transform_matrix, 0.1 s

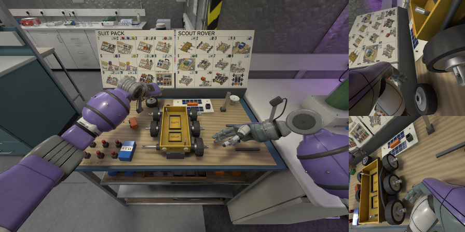R 421 -164 946, -30 90 -32, 71 -2 -70, 76, tips 15 1 124, 24 92 125, 6 92 126, -10 41 66. L 723 129 917, 59 32 -74, -52 85 -4, 92, tips 15 7 124, 23 -101 126, 6 -100 125, -10 -41 66. Base. Head 0 45. Camera 166 0 1322, 71 0 -70, 0 -100 0
right matrix: 0.635 0.713 -0.297 0.421 0.438 -0.016 0.899 -0.164 0.636 -0.701 -0.322 0.946; gripper: 0.076; thumb: 0.015 0.001 0.124; index: 0.024 0.092 0.125; middle: 0.006 0.092 0.126; ring: -0.010 0.041 0.066
left matrix: -0.620 -0.522 0.586 0.723 -0.412 0.852 0.324 0.129 -0.668 -0.041 -0.743 0.917; gripper: 0.092; thumb: 0.015 0.007 0.124; index: 0.023 -0.101 0.126; middle: 0.006 -0.100 0.125; ring: -0.010 -0.041 0.066
base: 0.000 0.000 0.000
head: 0.001 0.781

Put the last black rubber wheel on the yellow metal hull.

right ring: -0.010 0.040 0.065
left matrix: -0.615 -0.501 0.609 0.733 -0.358 0.866 0.350 0.128 -0.702 -0.003 -0.712 0.901; thumb: 0.015 0.006 0.124; index: 0.023 -0.100 0.126; ring: -0.010 -0.041 0.065
